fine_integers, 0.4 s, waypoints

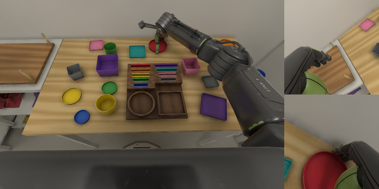R 700 -101 12, 3 1 -100, 99 -16 2, 96, tips 15 -16 122, 21 108 123, 4 109 124, -13 107 121, -28 106 101. L 340 477 327, 0 0 -100, -100 0 0, 96, tips 15 12 123, 21 -106 124, 4 -106 125, -13 -107 122, -28 -104 102. Base. Head -1 61. Camera 88 2 506, 49 -1 -87, -1 -100 0
70031,-10071,1154,23813,20367,426,9600,1510,-1572,12160,2097,10750,12347,413,10853,12399,-1257,10711,12097,-2821,10568,10141,34006,47716,32741,22209,-22188,9,9600,1503,1196,12309,2111,-10564,12424,399,-10617,12530,-1256,-10692,12153,-2816,-10435,10223,0,0,0,-135,10610

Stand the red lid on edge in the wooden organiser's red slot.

69997,-10101,1091,23831,20366,404,9263,1500,-806,12371,2116,10457,12408,413,10285,12561,-1255,10119,12148,-2819,10089,10431,34015,47718,32733,22214,-22193,0,9600,1501,1195,12309,2112,-10563,12425,399,-10617,12531,-1257,-10692,12153,-2817,-10435,10223,-7,-11,1,-112,10605
